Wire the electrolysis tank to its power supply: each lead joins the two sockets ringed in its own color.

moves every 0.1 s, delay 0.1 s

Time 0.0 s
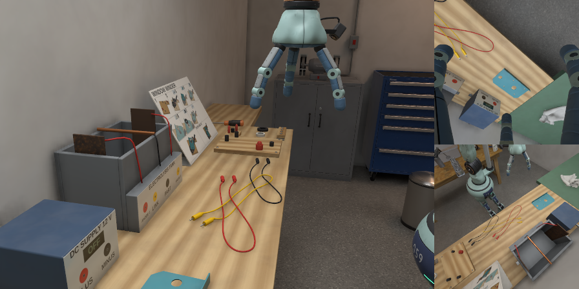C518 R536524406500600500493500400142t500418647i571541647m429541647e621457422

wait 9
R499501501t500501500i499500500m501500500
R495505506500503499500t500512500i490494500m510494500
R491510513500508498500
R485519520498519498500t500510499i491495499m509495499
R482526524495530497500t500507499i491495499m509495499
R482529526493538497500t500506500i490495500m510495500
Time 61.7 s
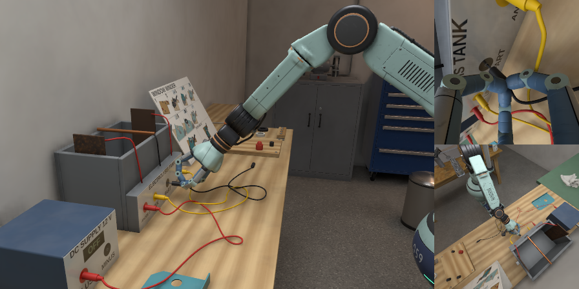C518 R478601477434575496571560464002t500492630i509502634m491503633e575494452

R490499502503503511500
R490500503503503509500
R488499504502502506500t500503498i486495490m513494491
R486499504i486494490
R485500504m514493491
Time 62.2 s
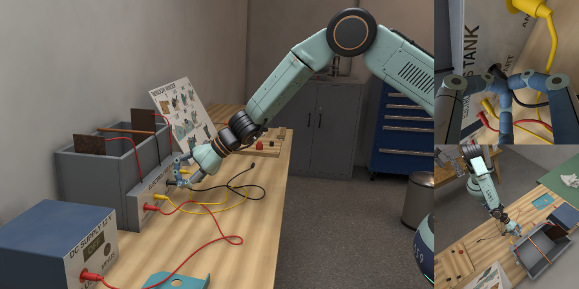C518 R475600478426567501562569463002t500494629i509504634m490505633e574495451

Rt500501500i489494493m513493493
R488500504t500497502i492495496m510494496
hold
Ri492493495
R498502501500500500500
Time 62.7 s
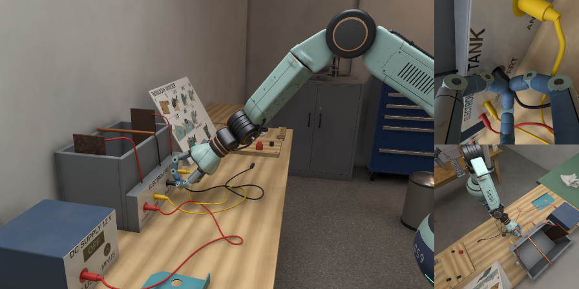C518 R473600478425567501562570463006t500493630i509508634m489508634e574496451

Rm510492495
Rt500501500i491494494
Rt500501499i490494494m511494494
Rt500502499i490494493m511494493
R499501501500500500500i489494493m512493493
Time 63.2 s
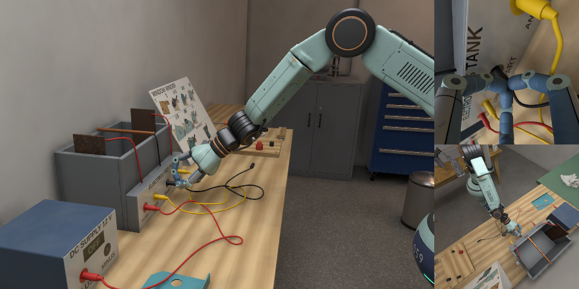C518 R474600478426567500562569464004t500493630i509505634m489506634e574495451

Rt500502499i489493492m513493492
Ri488494491m514494491
Rt500503498i487494491m514494491
Ri486494490m515494490
R500500500
hold
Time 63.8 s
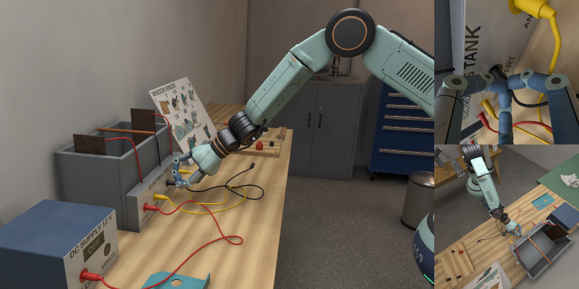C518 R474601478426567500562569464002t500493630i509503634m489504634e574495451

R499500501m515494490
R499500501i486494490
R500500500
hold
hold
hold
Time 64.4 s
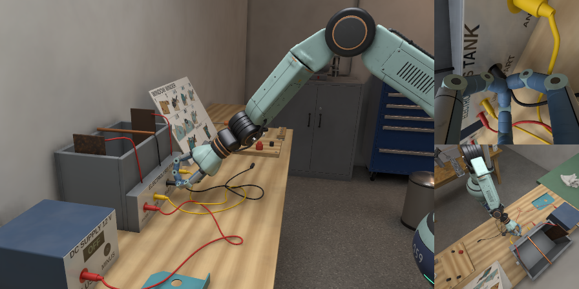C518 R475601478426567500562569464002t500493630i509502634m490503634e574495451

R499500501
R496499502t500501499i491497493m510498493
R494499503t500495501i499502496m502502496
Rt500492502i504504498m497504498
Ri505503499m497503499
Ri505503500m497502500
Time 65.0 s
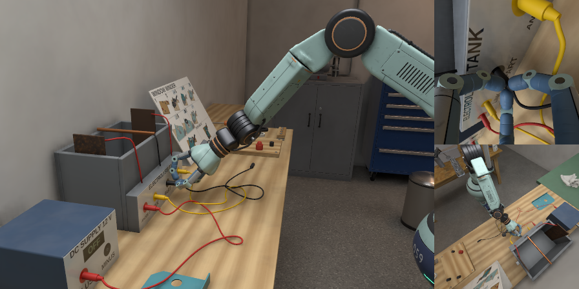C518 R473600478426567500562569464010t500487632i511506632m488507632e574495451

Rt500496500i504503500m496502500
R502499499t500497500
R504496499i501501500m498501500
R508493498
R513491499500501500500m501500500
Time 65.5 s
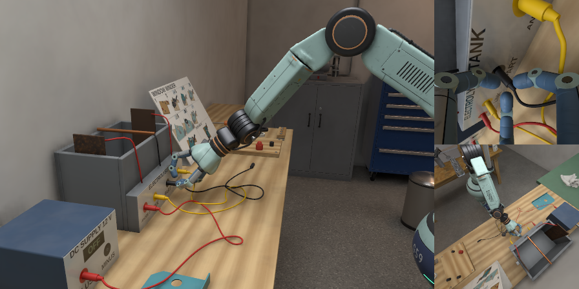C518 R474599478426567500562569464020t500483632i515509632m484509632e574495451

R516489505500503499500
R520490513500506497500
R528491524499515494500
R536492534498523491500
R538494537498529489500
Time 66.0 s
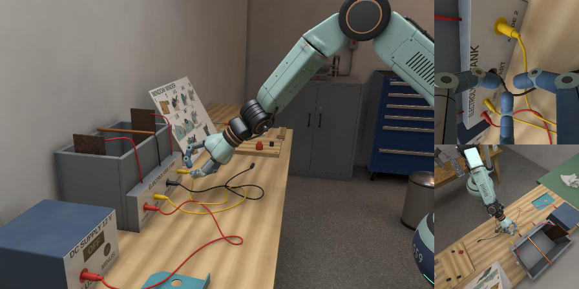C518 R486594486431571512559565453019t500482632i515509632m485509632e581487450

R536497538499532489500
R534499537499534489500
R534500537499536489500
R535501540500539490500
R537504543500542491500
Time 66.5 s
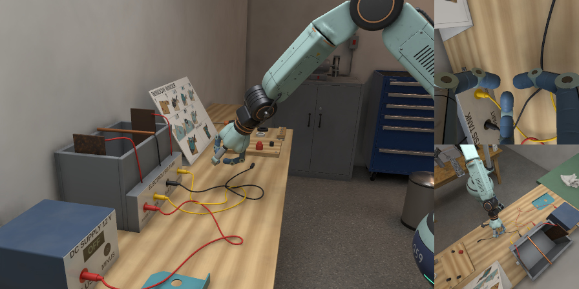C518 R507593507464583543531554422019t500482632i515509632m485509632e585481449

R539507547501543491500
R538509547501541492500
R532512541502534494500
R525514533502524495500
R516514521501514497500
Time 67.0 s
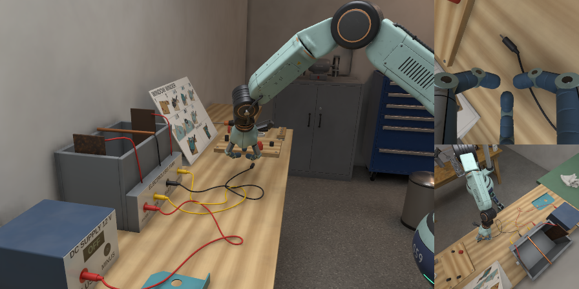C518 R528597530510584554481555419019t500482632i515509632m485509632e580491457

R508511511
R503506505500502499500
hold
hold
R501502500
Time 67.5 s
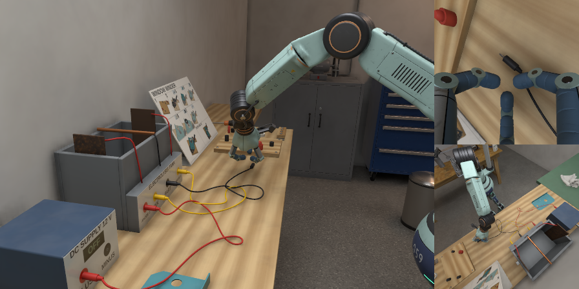C518 R531601535517583553475556421019t500482632i515509632m485509632e578497462

R507510503501500500500
R512519507
R509522508
R504519505
R501514502
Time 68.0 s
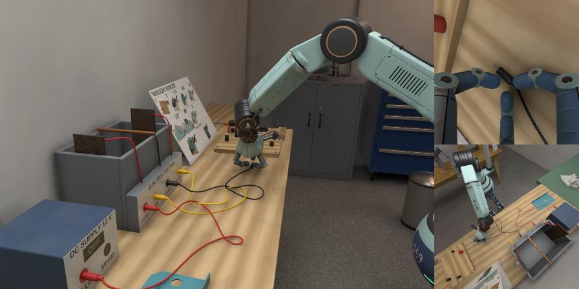C518 R535609537517583554475556421019t500482632i515509632m485509632e577499464

R500509501
R499506500
R500506501i500501501
Rt500505500i496500501m504499501
hold
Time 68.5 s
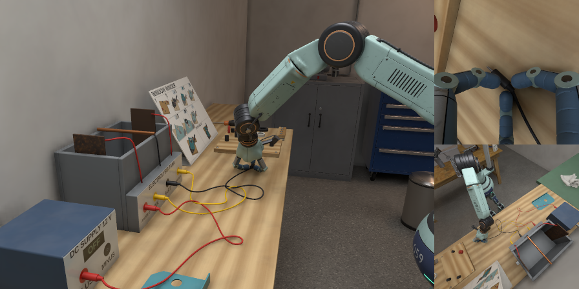C518 R535611537517583553475556421018t500482632i515507631m485508632e576502465

Ri496500501m504499500
Rt500498501i495499501m505498500
hold
Ri495499500m500501500
Rt500500501i498501499m502500499
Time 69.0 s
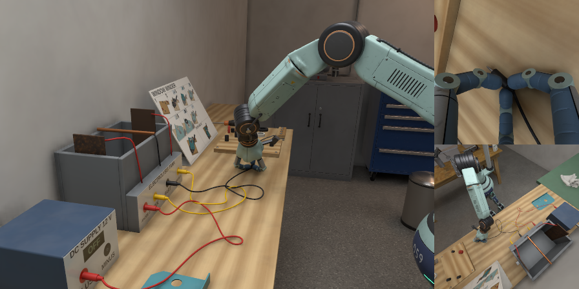C518 R535611537517583554475556421010t500484632i511504633m489505633e576502465

Rt500503499i496500497m505499497
Ri495500497m506498497
hold
Rt500503499
Ri495499497
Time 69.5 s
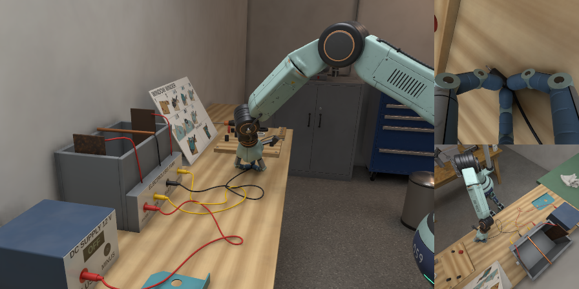C518 R535611537517583554475556421008t500485631i510503632m490504632e576502465

hold
hold
R500502501
R500497501
R500491501
R500486500t500502500i494498496m506498496
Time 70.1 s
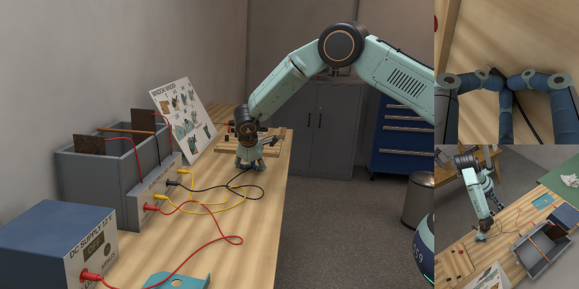C518 R535611537517583554475556421007t500487630i510504632m490504632e576502465

R500483500i494498497m505498497
R500483500
R500488500m506498497
R500494500
Rt500501500i494498496
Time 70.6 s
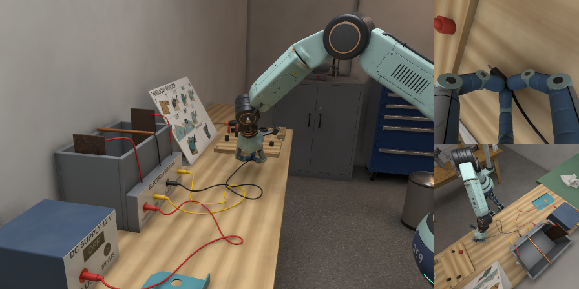C518 R535603538517583554475556421006t500488630i510504633m490504633e578497463

hold
Ri493498496
hold
R498497500500500501500t500502500i492497495m508497495
R495491501501499502500i491497494
